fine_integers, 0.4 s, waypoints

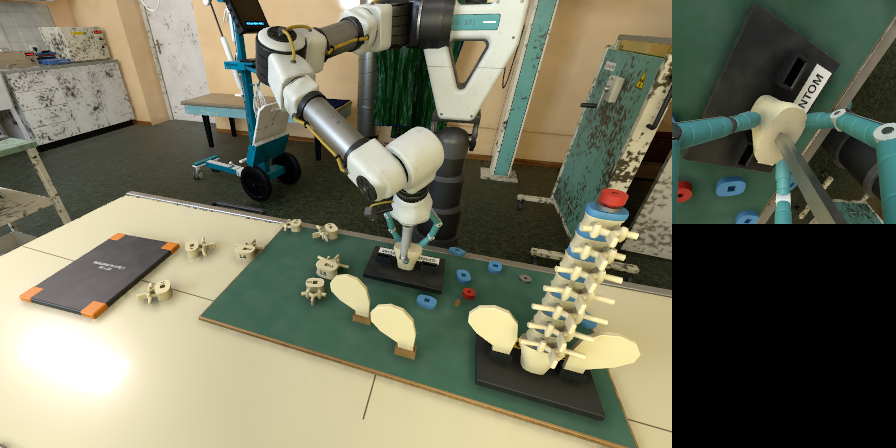R 398 -54 803, -42 1 -91, -91 0 42, 44, tips 0 -32 199, 24 13 199, -23 12 199. Base. Camera 1051 3 1253, -80 -30 -52, -34 94 -1
39780,-5425,80308,19814,-19893,-4390,4431,0,-3230,19916,2369,1293,19921,-2325,1248,19915,0,0,0

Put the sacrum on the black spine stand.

39579,-5441,79917,19816,-19750,-4391,5046,0,-3518,19933,2754,1475,19936,-2691,1436,19932,-13,15,0
